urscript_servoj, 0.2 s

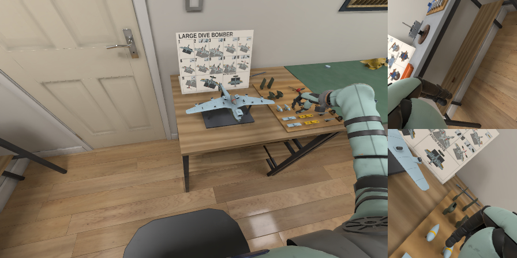R joints 17 58 22 82 85 -81 8, 504 -575 905, 11 0 -99, 99 0 11, 12, tips 13 22 104, 13 56 105, 5 36 62. L joints -67 67 50 138 80 -109 129, 147 555 904, -21 -1 -98, -15 -99 4, 81, tips 13 10 103, 18 -89 104, 3 -90 105. Torso joints 223. Base. Camera 147 -15 1338, 59 -13 -80, -18 -98 3
servoj([0.2922, 1.0066, 0.3768, 1.4262, 1.4864, -1.4139, 0.1375]) # right
rq_move(218) # right
set_thumb([0.013, 0.022, 0.104]) # right
set_index([0.013, 0.056, 0.105]) # right
set_middle([0.005, 0.036, 0.062]) # right
servoj([-1.1636, 1.1673, 0.8769, 2.4094, 1.4042, -1.8986, 2.2572]) # left
rq_move(0) # left
set_thumb([0.013, 0.010, 0.103]) # left
set_index([0.018, -0.089, 0.104]) # left
set_middle([0.003, -0.090, 0.105]) # left
set_torso([0.223])
set_base([0.000, 0.000, 0.0000])

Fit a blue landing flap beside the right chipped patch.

servoj([0.2812, 0.9760, 0.3776, 1.3798, 1.4662, -1.3688, 0.0663]) # right
set_base([0.000, 0.000, -0.0001])
